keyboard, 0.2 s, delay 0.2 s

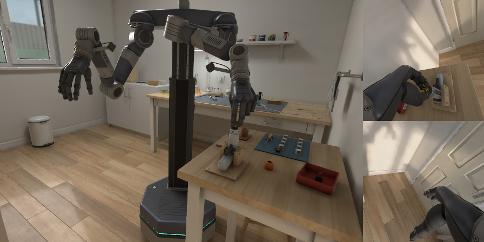R -354 123 722, 0 100 0, -4 0 -100, 96, tips 15 -12 123, 21 106 124, 4 106 125, -13 107 122, -28 104 102. L 182 185 631, 1 100 0, 6 0 100, 8, tips 16 -34 124, 24 -57 126, 5 -58 125, -9 -41 57, -22 -41 51. Base. Camera 335, 1 28 96, 100 -3 0

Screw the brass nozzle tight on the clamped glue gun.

L> e18 x8 thumb -1 1 1 ring 0 -2 -1
